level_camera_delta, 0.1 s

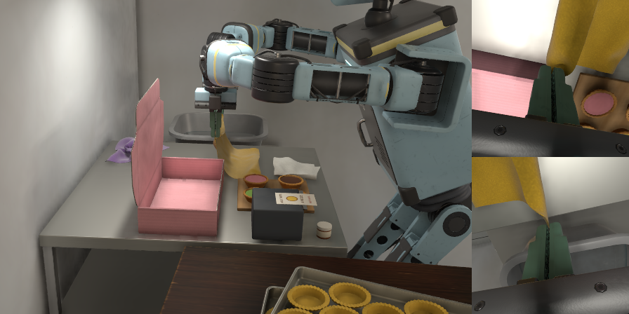R -37 454 1648, 0 100 0, -100 0 3, 1. L -43 454 1415, 0 100 0, 100 0 -4, 2. Base. Camera 580, 1 35 94, 100 -3 0

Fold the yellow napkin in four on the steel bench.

R488510500500500501499 L488509500500500501498 B500500500
